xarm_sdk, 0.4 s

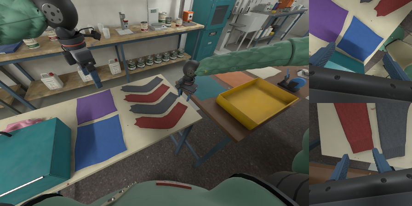R 621 -242 111, 0 0 -100, 70 72 0, 53. L 520 214 362, 0 0 -100, -76 -65 0, 110. Base. Head -5 48. Camera 134 -7 621, 66 -6 -75, -9 -100 0
right.set_servo_cartesian([621.1, -242.4, 111.1, -179.8, -0.1, 135.7])
right.set_gripper_position(413)
left.set_servo_cartesian([520.0, 213.7, 362.3, -180.0, 0.0, -49.8])
left.set_gripper_position(850)
base.move(0.0, 0.0, 0.0)
head.move(-4.9, 48.0)

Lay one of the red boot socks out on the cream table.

right.set_servo_cartesian([621.2, -242.1, 111.1, -179.8, 0.0, 135.7])
left.set_servo_cartesian([519.9, 203.1, 347.4, -180.1, 0.1, -52.6])
left.set_gripper_position(796)
base.move(0.0, -0.1, 0.0)
